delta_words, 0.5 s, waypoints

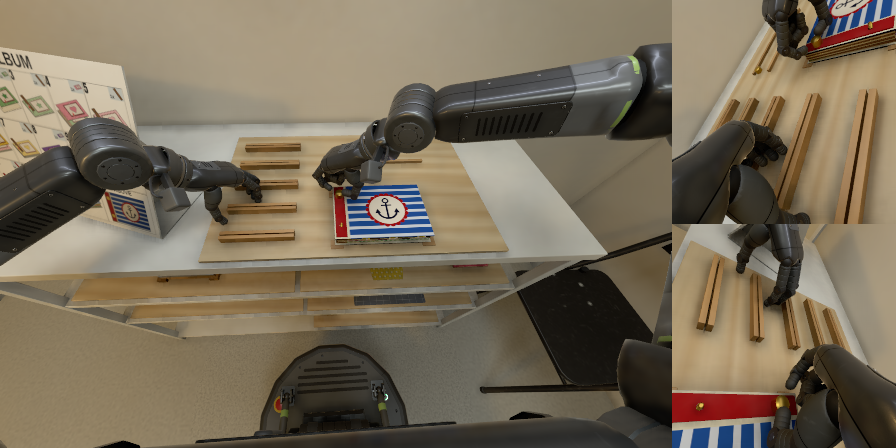R 9 372 339, 0 100 0, -90 0 44, 10, tips 17 31 104, 17 69 108, 6 43 71, -10 40 63, -22 40 57. L -207 386 308, 0 100 0, -67 1 -74, 69, tips 15 -5 124, 21 -89 125, 5 -89 125, -13 -89 122, -27 -92 108. Base. Head -3 47. Camera 1268, 1 82 57, 100 -1 0

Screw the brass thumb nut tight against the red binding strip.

R right 1 down 4 near 1 ccw 20 open 9t500493503i500499500m500500503r500500503l500499502 L down 5 near 1 tipaway 0 close 1t501499500i500501500m500500500r500501500l500500500 B500500500
